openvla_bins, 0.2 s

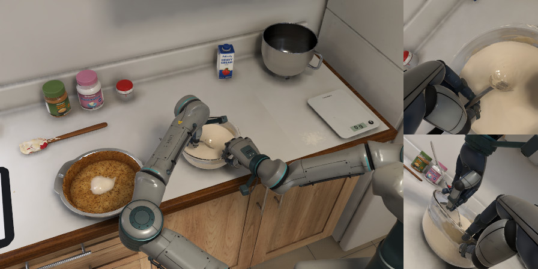R 74 68 1261, -35 23 91, -46 -89 5, 2, tips 14 37 123, 21 54 121, 4 53 123, -13 57 120, -29 58 108. L -24 29 1294, 4 79 61, 19 60 -78, 0, tips 18 -43 117, 21 -53 120, 6 -30 89, -11 -31 99, -33 -112 91. Camera 1024, 3 -69 -72

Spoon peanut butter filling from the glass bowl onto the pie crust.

128 128 128 128 128 128 0 128 128 128 128 128 128 128 128 128 128 128 128 128 128 128 128 128 128 128 128 128 0 127 133 130 129 126 129 128 125 131 128 125 131 128 128 128
